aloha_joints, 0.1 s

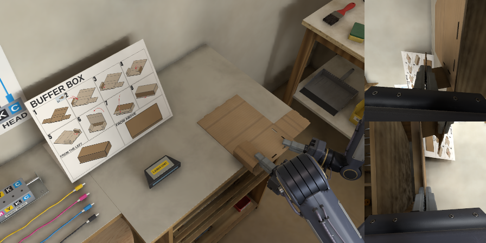R joints -6 62 -9 127 -23 -92 76, 518 -70 1, 91 42 0, -1 1 100, 3. L joints -12 58 9 128 17 -98 57, 526 76 54, 100 1 0, 0 14 -99, 2. Torso joints 412. Base. Camera 212 695 1096, 45 -40 -80, -66 -75 2
[-0.210, 1.007, 0.151, 2.230, 0.297, -1.705, 0.990, 0.02, -0.106, 1.076, -0.159, 2.209, -0.395, -1.612, 1.318, 0.02, 0.412, 0.000, 0.000, 0.000]

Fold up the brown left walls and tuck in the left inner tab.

[-0.328, 1.027, 0.016, 2.223, 0.340, -1.674, 0.671, 0.00, -0.107, 1.075, -0.162, 2.210, -0.398, -1.611, 1.314, 0.00, 0.412, 0.000, 0.000, 0.000]
